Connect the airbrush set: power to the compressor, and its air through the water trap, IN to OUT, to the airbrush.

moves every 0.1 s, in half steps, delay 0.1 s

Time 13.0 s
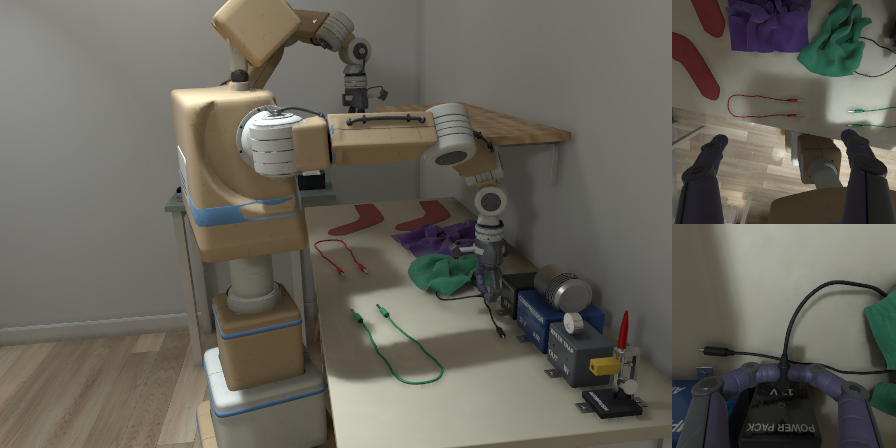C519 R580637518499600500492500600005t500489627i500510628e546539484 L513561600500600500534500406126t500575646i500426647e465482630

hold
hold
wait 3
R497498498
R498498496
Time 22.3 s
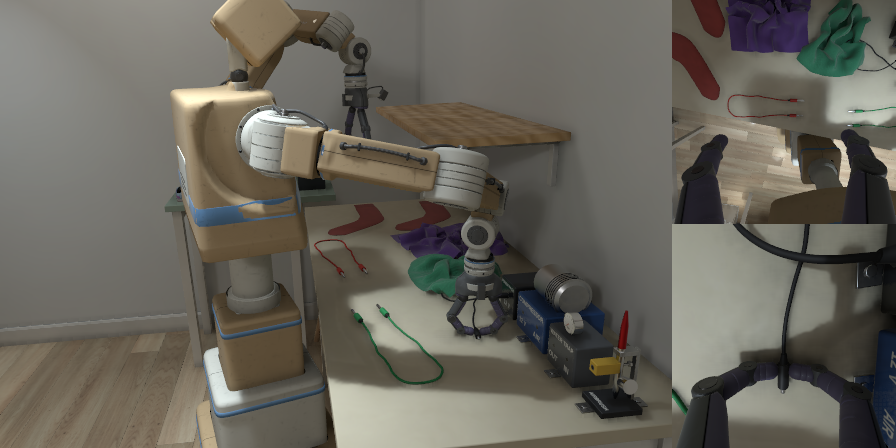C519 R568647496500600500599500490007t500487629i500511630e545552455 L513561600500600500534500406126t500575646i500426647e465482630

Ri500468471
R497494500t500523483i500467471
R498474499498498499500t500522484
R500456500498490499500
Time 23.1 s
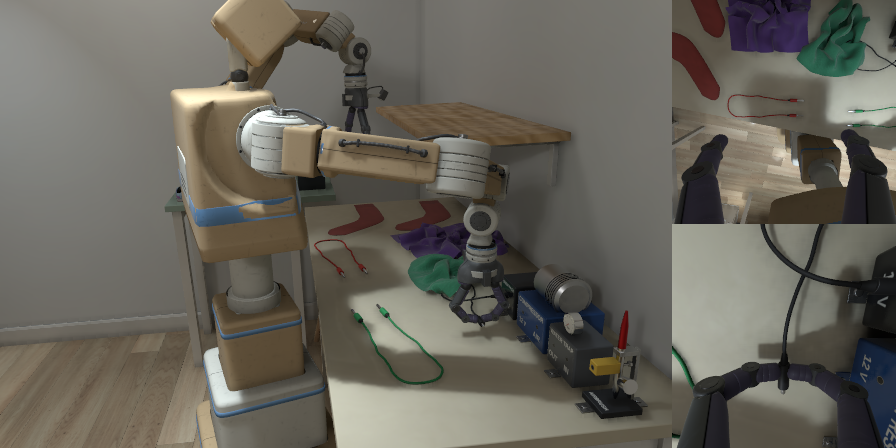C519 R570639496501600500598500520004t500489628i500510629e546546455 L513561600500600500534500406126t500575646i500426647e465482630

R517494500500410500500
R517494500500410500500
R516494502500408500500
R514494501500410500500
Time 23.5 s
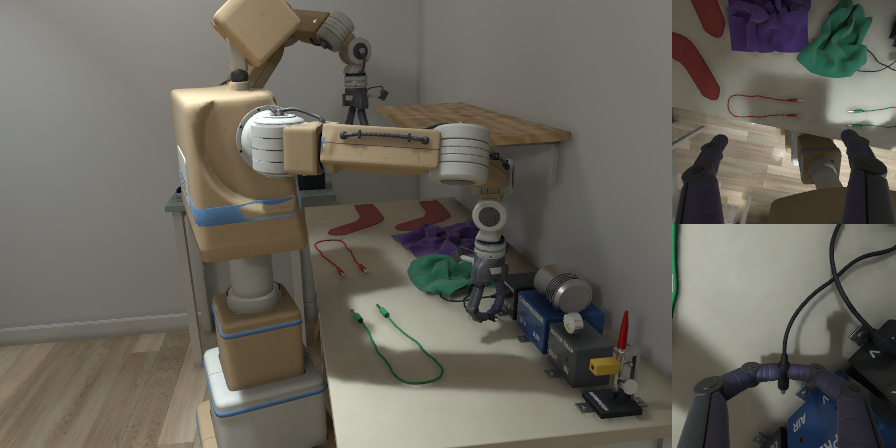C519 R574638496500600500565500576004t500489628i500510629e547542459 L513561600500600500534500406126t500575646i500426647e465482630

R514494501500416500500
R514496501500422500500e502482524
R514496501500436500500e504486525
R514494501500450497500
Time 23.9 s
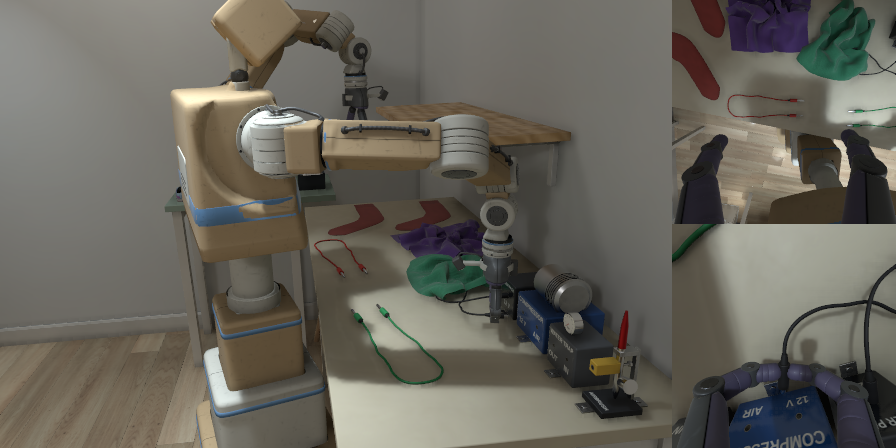C519 R578638497500600500512500599004t500489628i500510629e548539462 L513561600500600500534500406126t500575646i500426647e465482630

R516496502500470497500
R514496501500484500500
R507496500
R503496500
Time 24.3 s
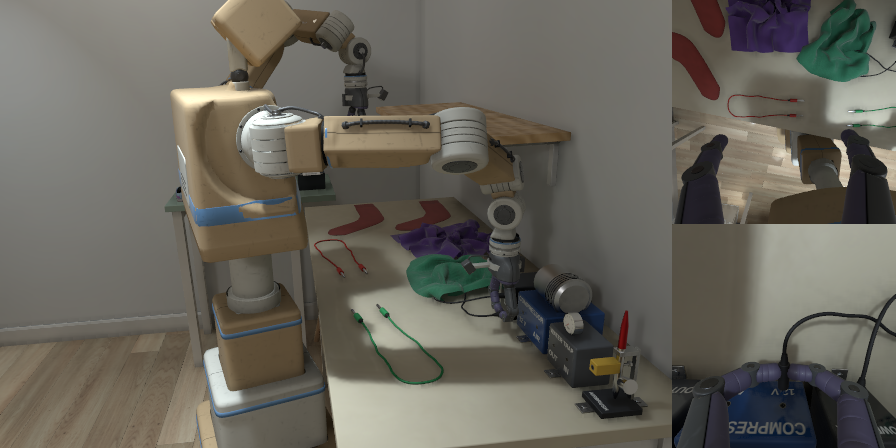C519 R582638497500600500491500600004t500489628i500510629e548538465 L513561600500600500534500406126t500575646i500426647e465482630

R500498500
R497498500
hold
hold
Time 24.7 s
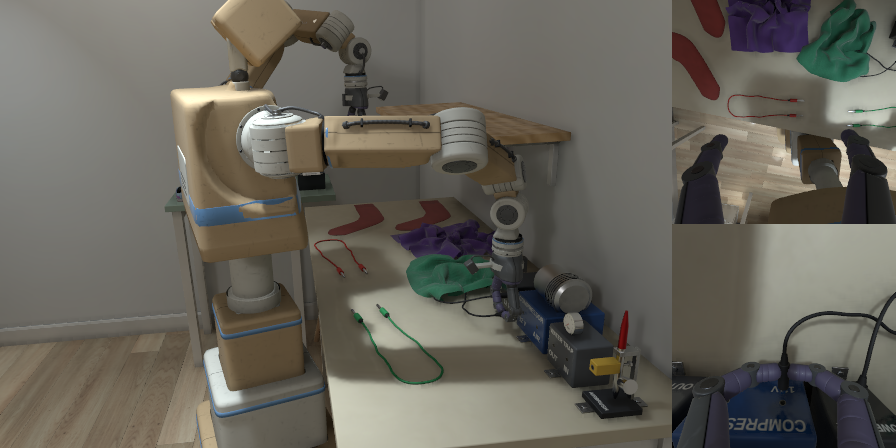C519 R582638497500600500492500600004t500489628i500510629e548539465 L513561600500600500534500406126t500575646i500426647e465482630

R504496501
R512494501
R518494503
R520496503
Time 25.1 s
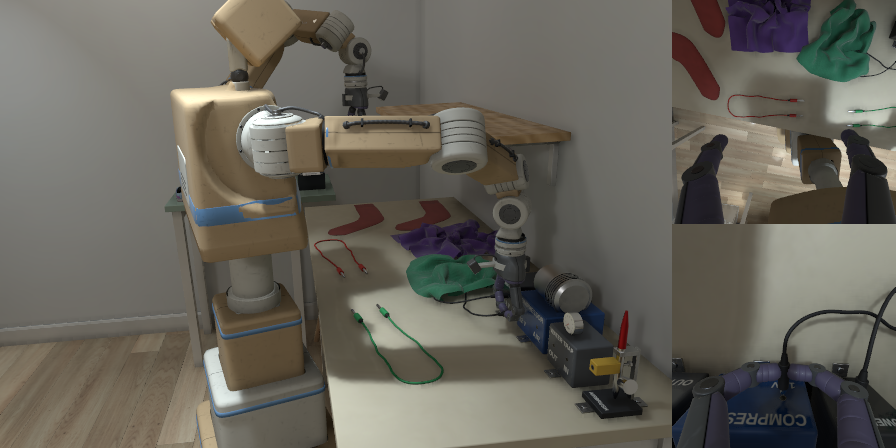C519 R585637497500600500492500600004t500489628i500510629e548539467 L513561600500600500534500406126t500575646i500426647e465482630

R522496501
R523494502
hold
hold
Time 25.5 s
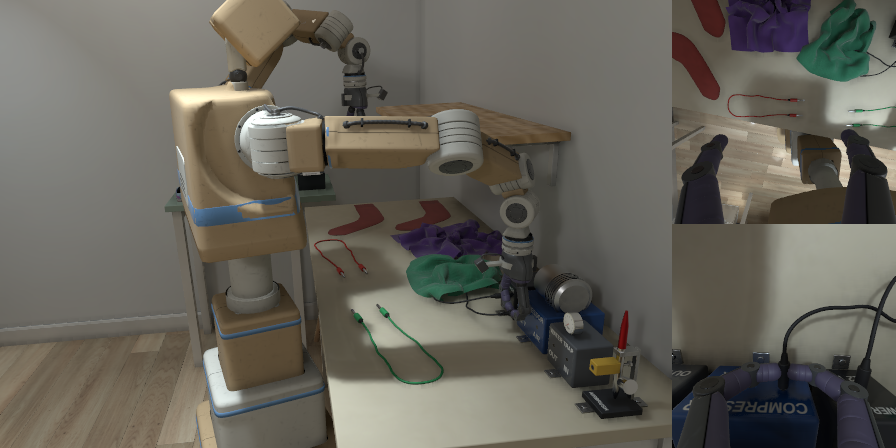C519 R588637497500600500492500600004t500489628i500510629e548540471 L513561600500600500534500406126t500575646i500426647e466482630

hold
R507494500
hold
R502494501
R497494500
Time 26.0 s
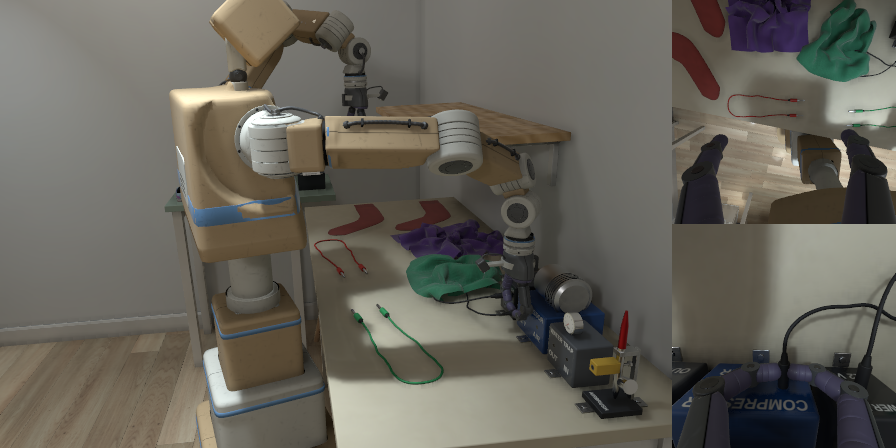C519 R588637497500600500492500600004t500489628i500510629e548540471 L513561600500600500534500406126t500575646i500426647e466482630

R493494500
R493494500
hold
hold
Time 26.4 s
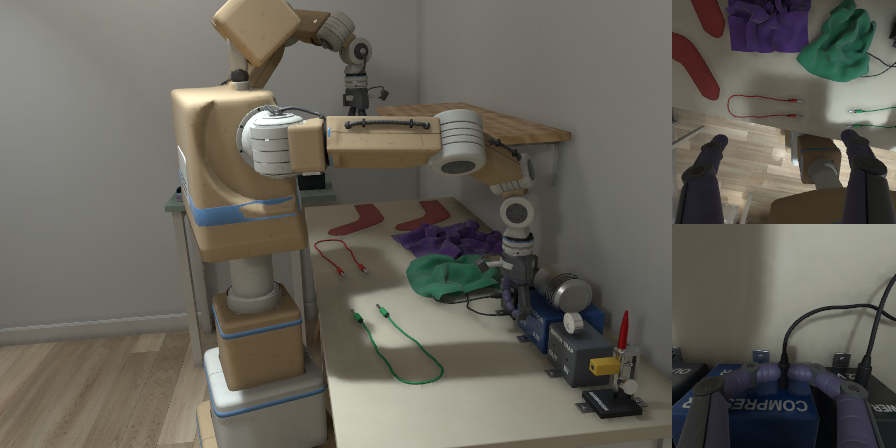C519 R588637497500600500492500600004t500489628i500510630e548540469 L513561600500600500534500406126t500575646i500426647e465482630

R493494500
R492496501499500502500
hold
hold
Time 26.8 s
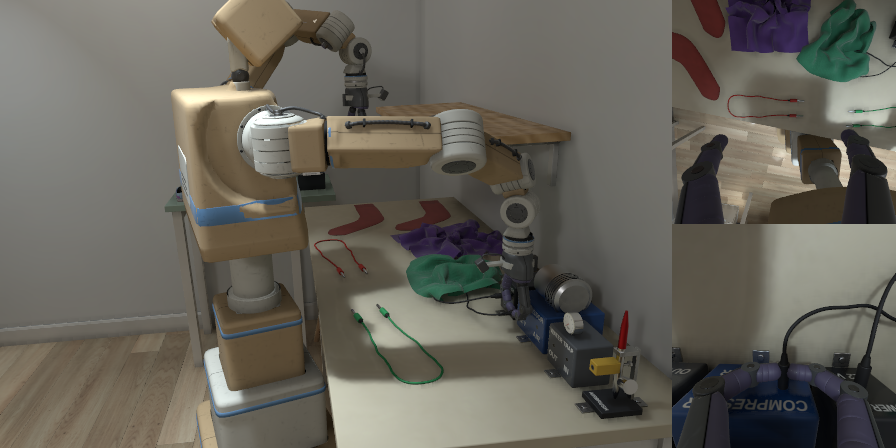C519 R588637497500600500492500600004t500489628i500510630e548540470 L513561600500600500534500406126t500575646i500426647e465482630

R494496501t500517487i500472478
R497496500t500506496i500488494
Rt500499500i500500501
Rt500497500i500502500
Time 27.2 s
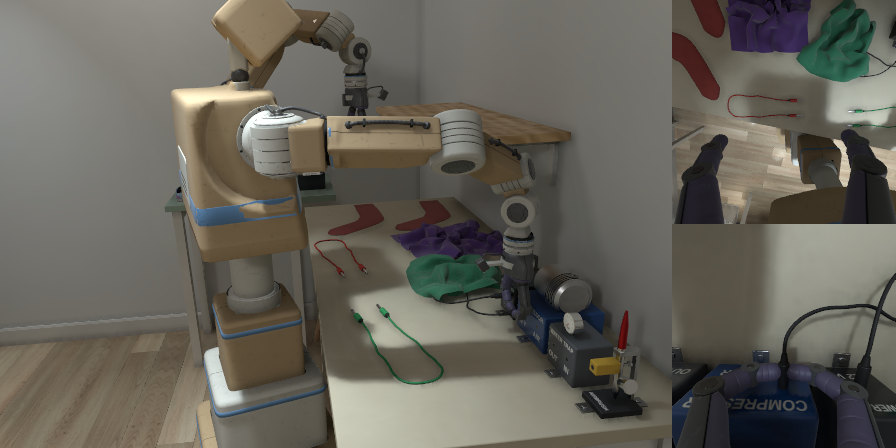C519 R588637497499600500492500600005t500488629i500510630e548540471 L513561600500600500534500406126t500575646i500426647e465482630

Rt500496499i500504499
R496494499t500493500i500508499
R488474499500498500500t500493501i500508500
R476454502500492500500t500497501i500505500
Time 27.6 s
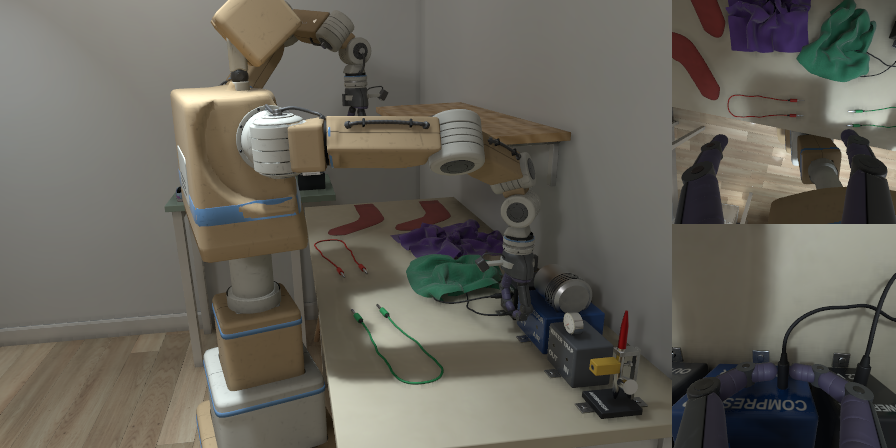C519 R587637497499600500491500600017t500482629i500516630e548538469 L513561600500600500534500406126t500575646i500426647e465482630

R449450511500472500500t500500501
R419456524500448500500t500499500i500502500
R396474534500424500500e496462479
R382488544500408500500t500498500e497470500
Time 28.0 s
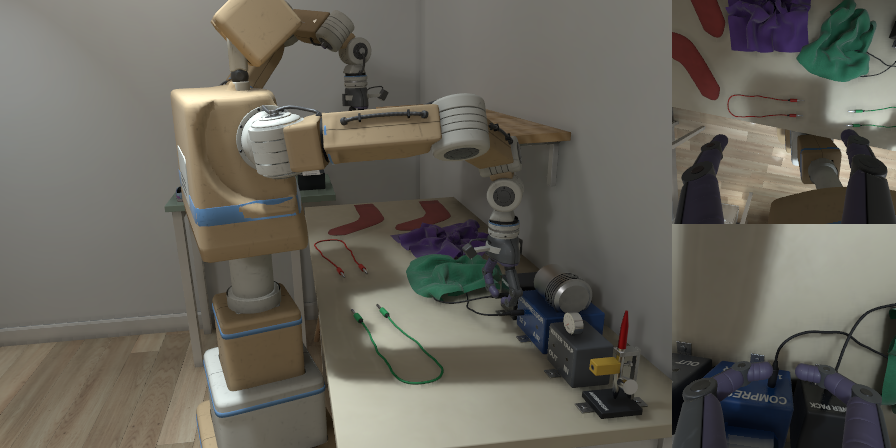C519 R575628501500600500465500594023t500480630i500520630e547530462 L513561600500600500534500406126t500575646i500426647e465482630

R375496546499402502500e500482517
R377498547500402503500e500486533
R375500546500402503500
R381498545500404503500
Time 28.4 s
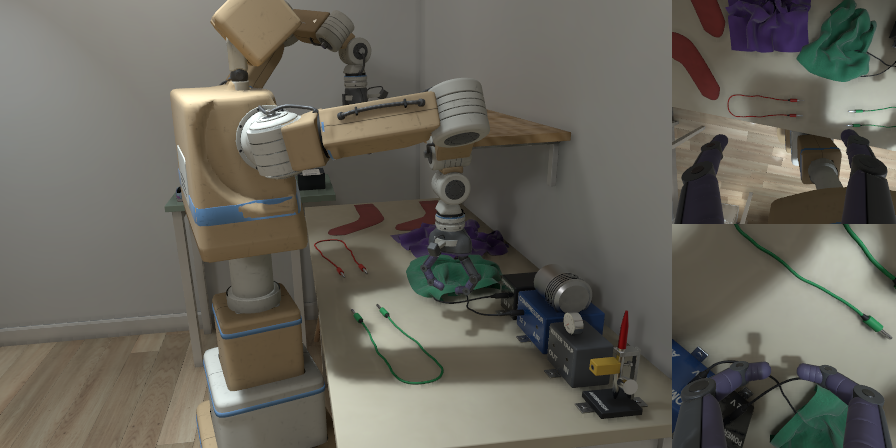C519 R550627510501600500413501549026t500478630i500521630e547526468 L513561600500600500534500406126t500575646i500426647e466482630

R386504542499408502500
R399514537499416502500
R424528528502432501500
R446538519502450501500e495530546
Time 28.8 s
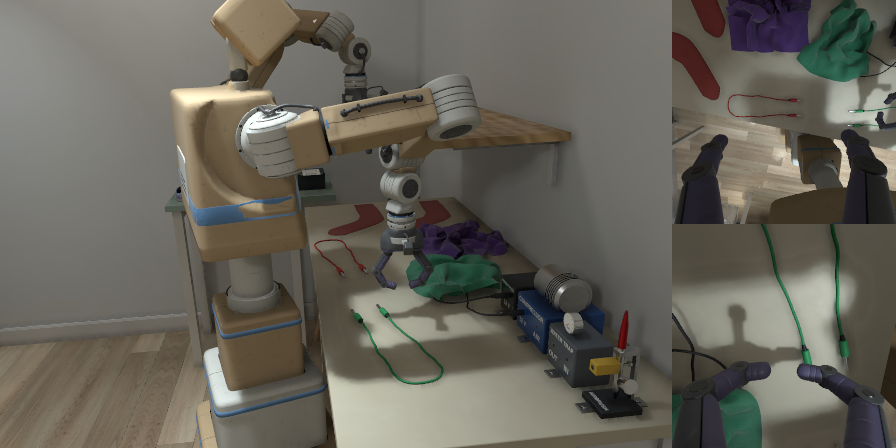C519 R528630519501600500401501485026t500478630i500521630e546529482 L513561600500600500534500406126t500575646i500426647e466482630

R473534510500472500500e496524532
R488524503500488500500
R497512500
R497506498
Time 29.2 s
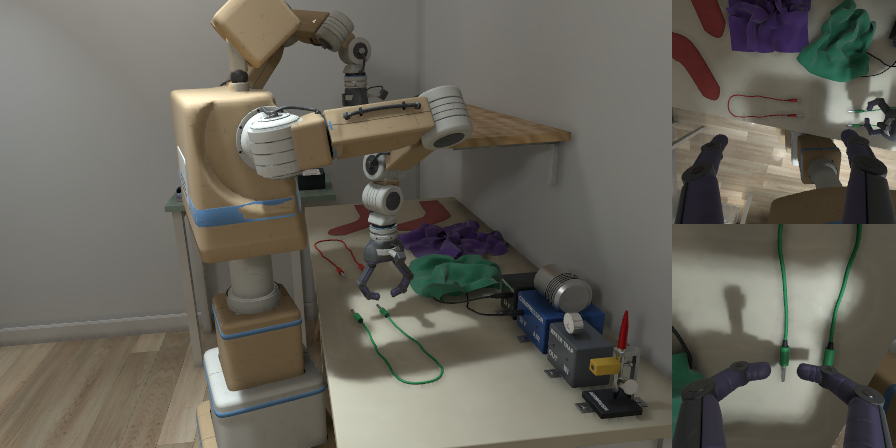C519 R523636521501600500405500467026t500478630i500521630e546533487 L513561600500600500534500406126t500575646i500426647e465482630

R498500499500500500500
hold
hold
R502522497502502501500
R504544495502504501500
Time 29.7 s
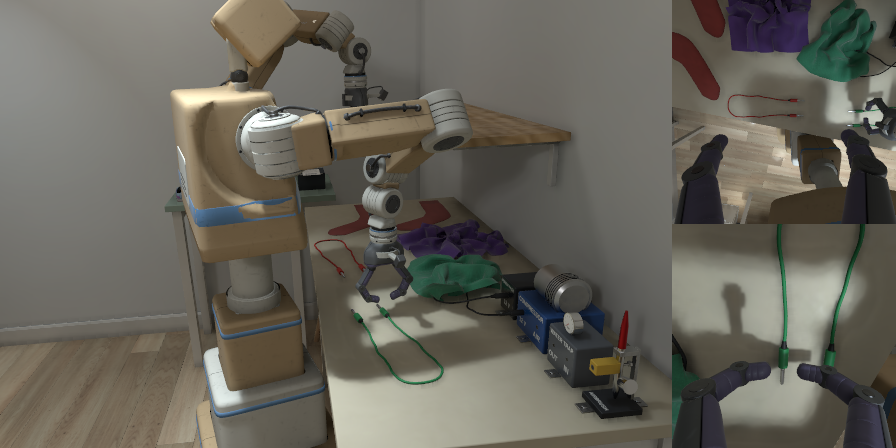C519 R523637521500600500406500467026t500478630i500521630e546534486 L513561600500600500534500406126t500575646i500426647e465482630

R501544496
R500530497t500506500i500495500
R498518499
R497508500
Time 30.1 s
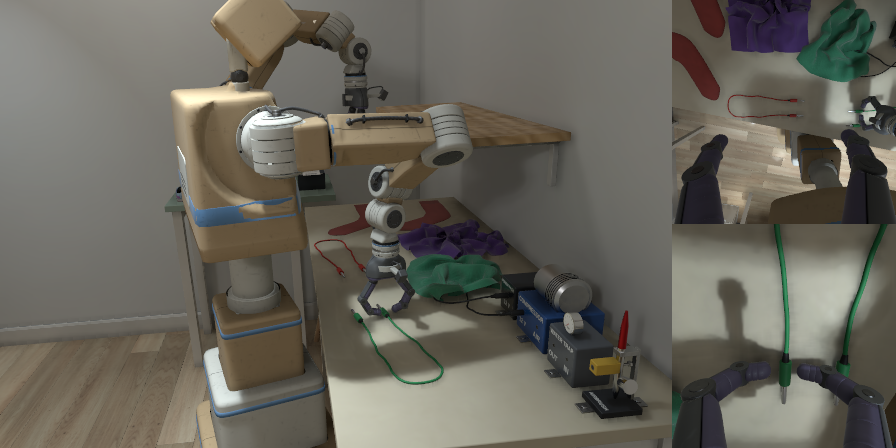C519 R523646520500600500405500469022t500481630i500519630e546541486 L513561600500600500534500406126t500575646i500426647e465482630

R497502500t500503500i500495500
R498500499i500495500
R498500499t500502500
R498502499t500503500i500498500
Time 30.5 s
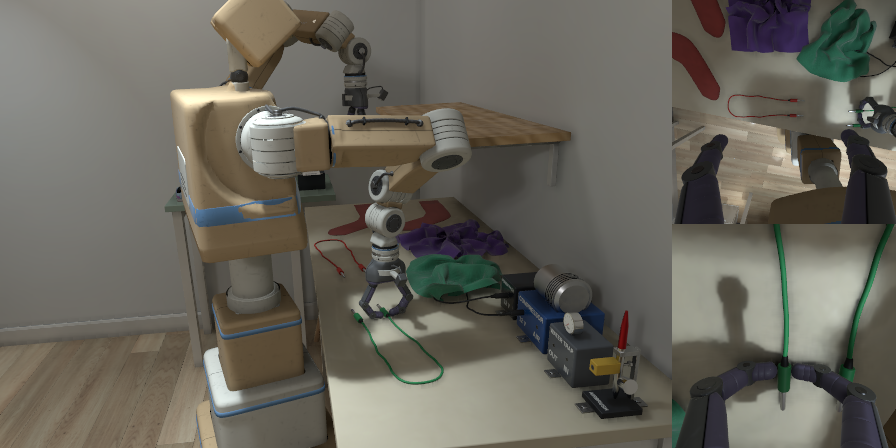C519 R523647520500600500405500469012t500485630i500514630e546542486 L513561600500600500534500406126t500575646i500426647e465482630

Rt500503498i500493497
Rt500513492i500479486
Rt500520484i500468473
Rt500522483i500467471
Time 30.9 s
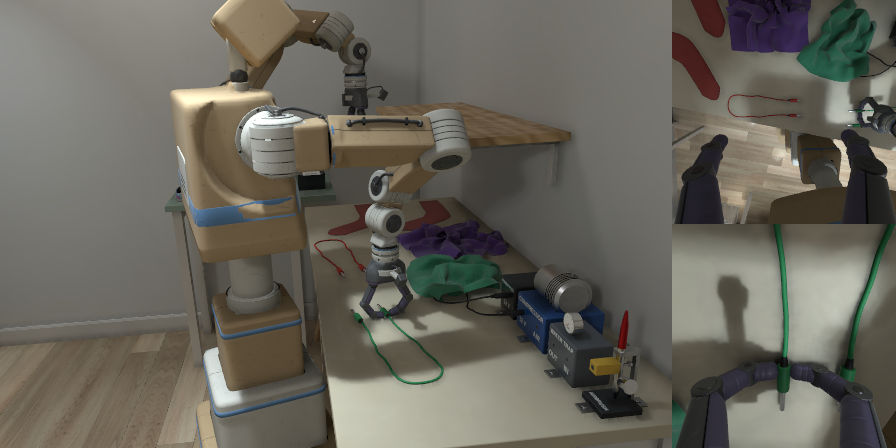C519 R523648520500600500405500469008t500487628i500511629e546542486 L513561600500600500534500406126t500575646i500426647e465482630

R498494499t500523483i500467471
R500472497500502500500i500467472
R502448494500506500500
R512428481500518500500
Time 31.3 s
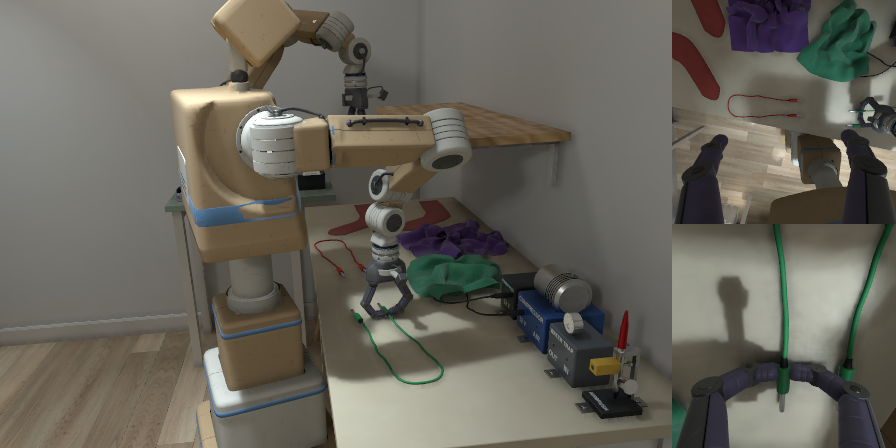C519 R524644520500600500405500470006t500488628i500511628e546538485 L513561600500600500534500406126t500575646i500426647e465482630

R526420462500534500500e505432444
R545430437499552502500
R561450413499566502500
R570472397499572502500e492492364
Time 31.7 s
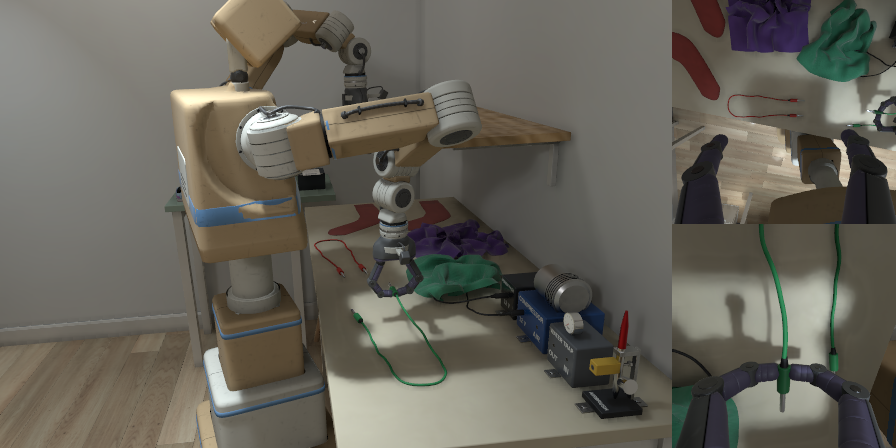C519 R531629511500600501400500499006t500488628i500511629e547526467 L513561600500600500534500406126t500575646i500426647e465482630

R571490393498570499500e483516367
R571498393498568499500e472522384
R572500391498568499500e465524391
R572496391498568499500
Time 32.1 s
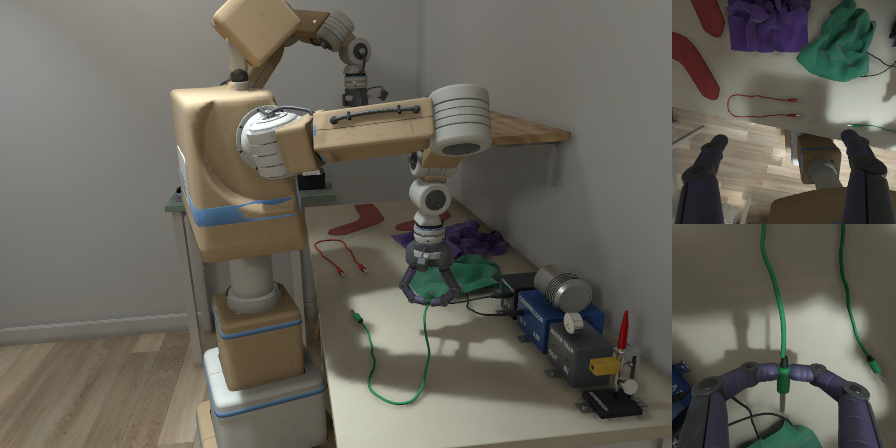C519 R546628488500600501412499548006t500488628i500511629e541530440 L513561600500600500534500406126t500575646i500426647e465482630

R572498391497568500500
R572498394498566499500
R570500400498566499500
R571516413498566499500
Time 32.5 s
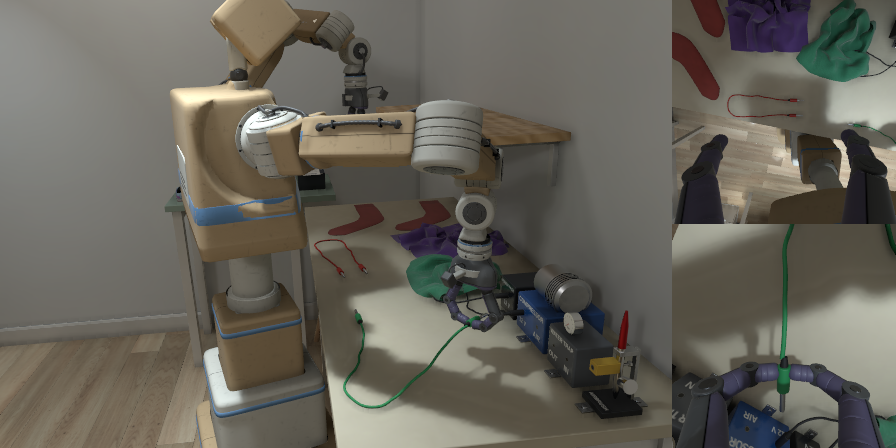C519 R562628465499600501446499584006t500488628i500511629e534532426 L513561600500600500534500406126t500575646i500426647e466482630

R567532431498560499500
R561540456497550498500
R548538479497536498500
R534526495500520497500
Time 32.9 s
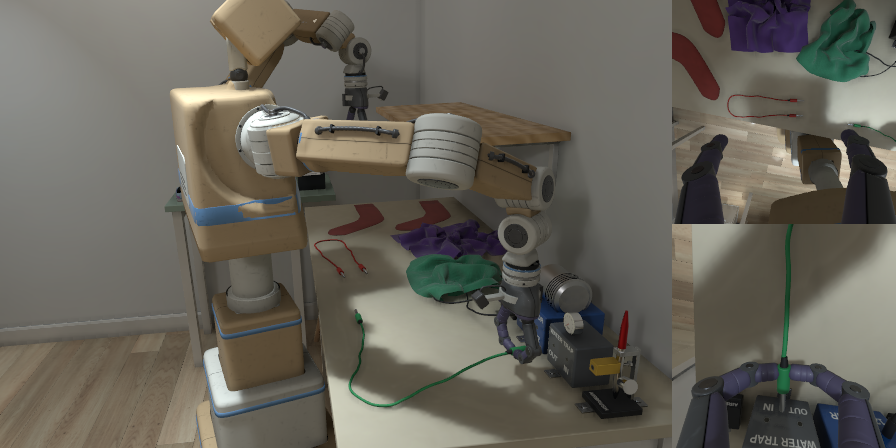C519 R576635451499600500485499599006t500488628i500511629e536537430 L513561600500600500534500406126t500575646i500426647e466482630

R523510502500508497500
R512500504
R505498504
hold
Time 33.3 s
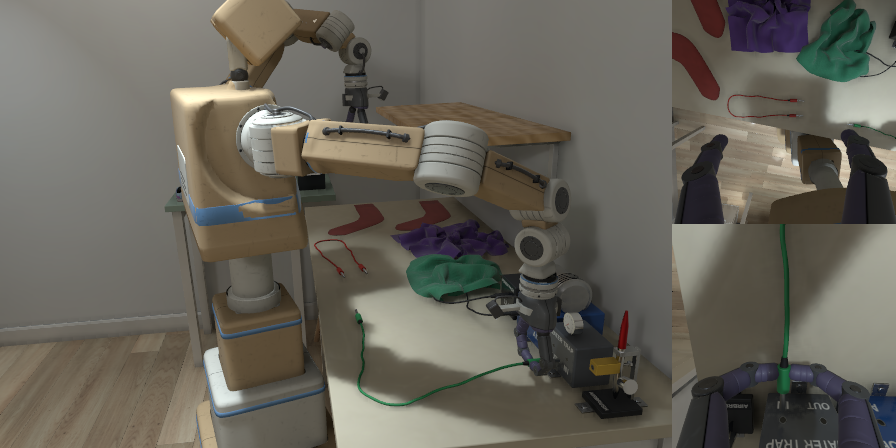C519 R581638451499600500491500600006t500488628i500511629e538539433 L513561600500600500534500406126t500575646i500426647e466482630

hold
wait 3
R498494503
hold
hold
